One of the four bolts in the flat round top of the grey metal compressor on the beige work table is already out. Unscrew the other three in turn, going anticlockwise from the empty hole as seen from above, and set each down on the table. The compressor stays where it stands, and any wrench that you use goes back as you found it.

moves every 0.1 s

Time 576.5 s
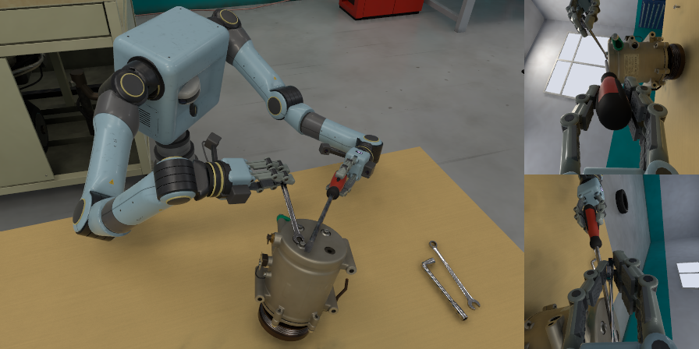C541 R511639411585532541539408491005e410675416 L544666435449478417485597483030e519677540

R503492500505501502510
R501495499503501501507
R500498500501500501500
hold
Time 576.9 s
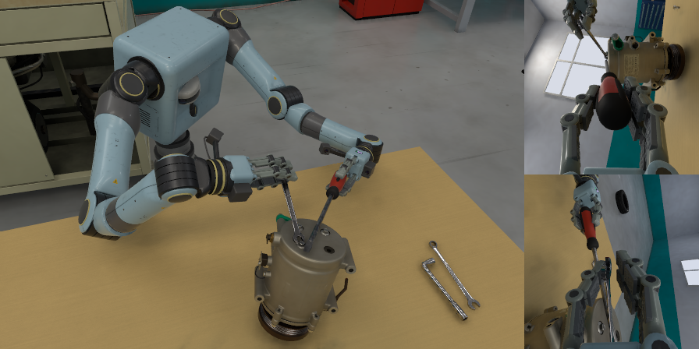C541 R511637411585532542541410487013e413675416 L544666435449478417485597483030e519677540

hold
R500498500499500499500
hold
R500497500499499499500
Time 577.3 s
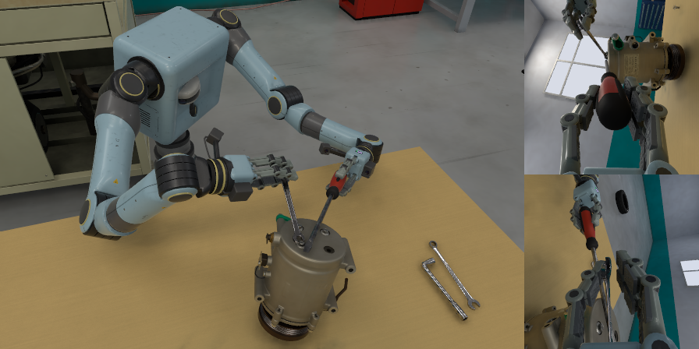C541 R512637411585532542540409488013e413675416 L544666435449478417485597483030e519677540

R501497500
R501498499
R501499498
R501500497
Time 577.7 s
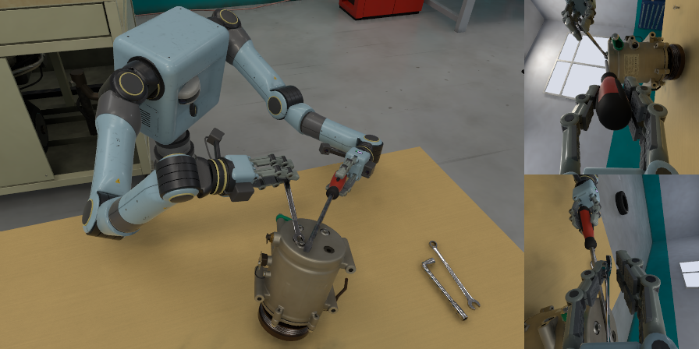C541 R512637410585532542540409489013e415675416 L544666435449478417485597483030e519677540

R502499496
R502499496
R502499497
hold
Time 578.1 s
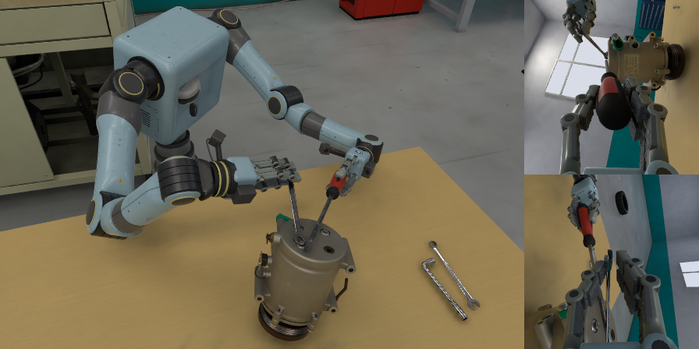C541 R513637409585532542540409489013e417675416 L544666435449478417485597483030e519677540

hold
hold
R499499500500501500487
hold
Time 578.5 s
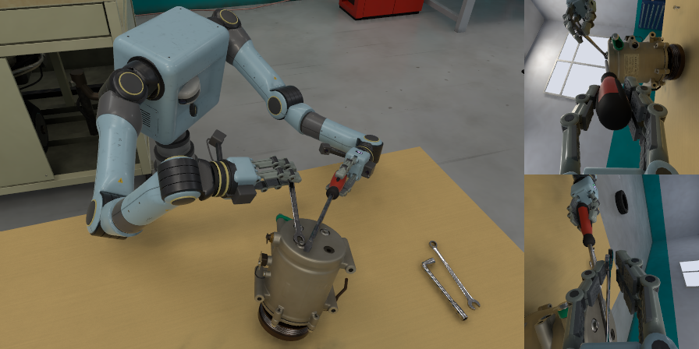C541 R513637409585532542540409488008e417675416 L544666435449478417485597483030e519677540

hold
hold
hold
hold
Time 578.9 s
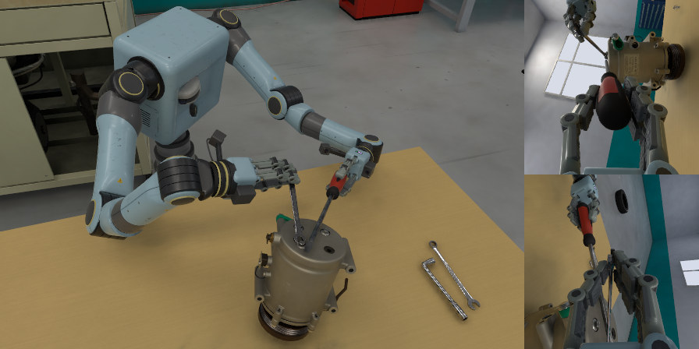C541 R513637409585532542540409488005e416675416 L544666435449478417485597483030e519677540

R500500501
R499501501501500498500
hold
R499501500501501499500
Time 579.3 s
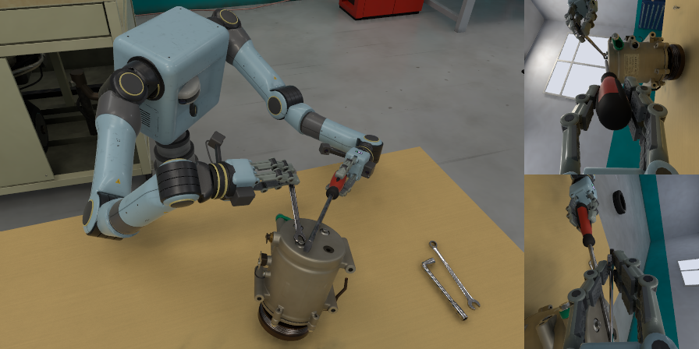C541 R513637409586530542538409487005e415675416 L544666435449478417485597483030e519677540

hold
hold
R499499501
hold
hold
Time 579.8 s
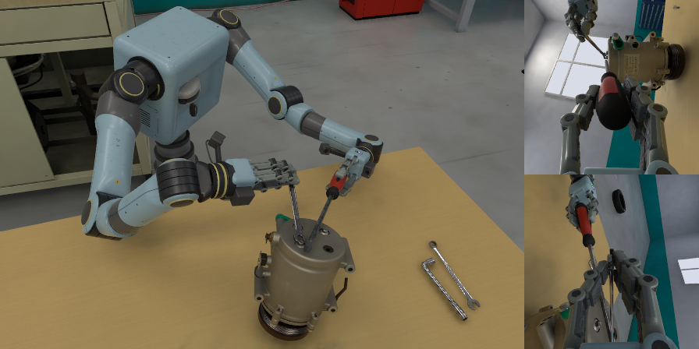C541 R513637409586530541538409486005e414675416 L544666435449478417485597483030e519677540

R497501500499499497500
R495503500497497494500
R493506499496496491500
R492508499495495490500
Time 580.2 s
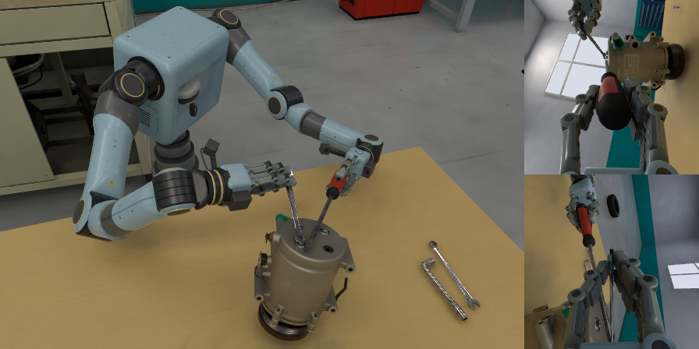C541 R511638409587525543532406490005e410675416 L544666435449478417485597483030e519677540

R493508499496496491500
R495505500497497494500
R498502500
R500501501
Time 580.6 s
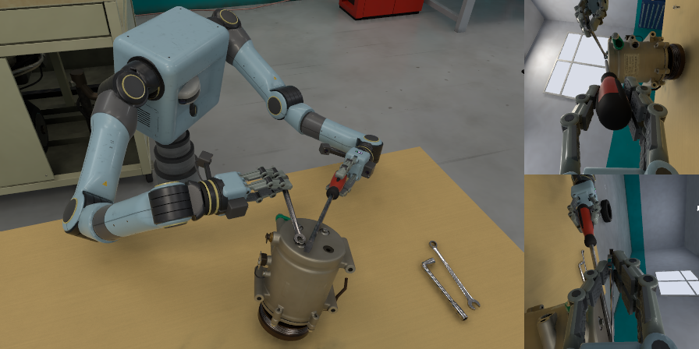C541 R509641408587519546524403496005e404676416 L544666435449478417485597483030e519677540

R501500501
R501500501
R501500501499499503500
R500501501498499506500
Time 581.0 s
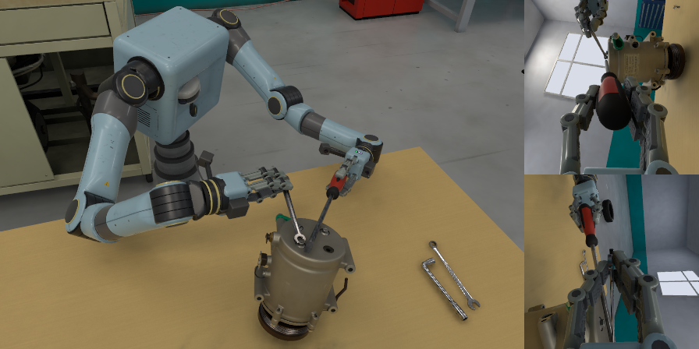C541 R510641408586522546526404497005e405676416 L544666435449478417485597483030e519677540

R500501500498499508500
R499501499498499507500
R500501499499500504500
hold
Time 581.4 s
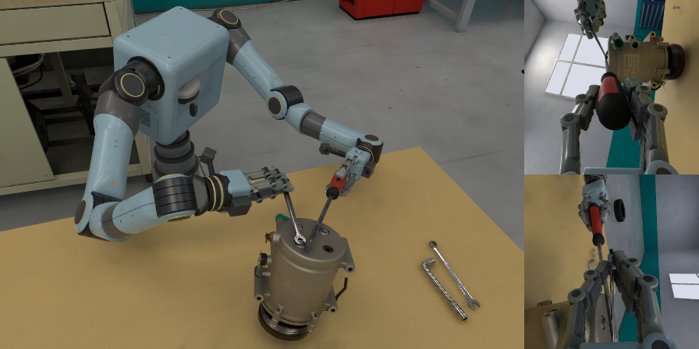C541 R510642408584529547534406499005e410676416 L544666435449478417485597483030e519677540

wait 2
R499500501499500500500
R499501500498500500500
R500502500497501499500
R500503500497501499500
